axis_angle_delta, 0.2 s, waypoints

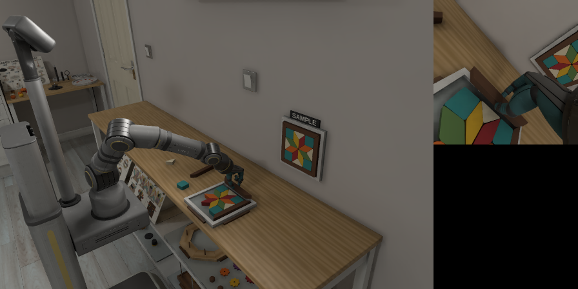R 494 -246 53, 3 0 -100, 100 0 3, 7, tips 14 25 104, 13 53 105, 5 38 53. Base. Camera -152 -1101 764, 50 75 -44, 82 -57 -5

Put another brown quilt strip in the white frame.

position: 0.1 0.0 -0.7; rotation: 0.12 0.81 -0.57 1.4; gripper: 0.0; thumb: 0.1 0.8 -0.2; index: 0.1 -0.7 -0.2; middle: 0.0 0.0 0.0
base: 0.0 0.0 0.0
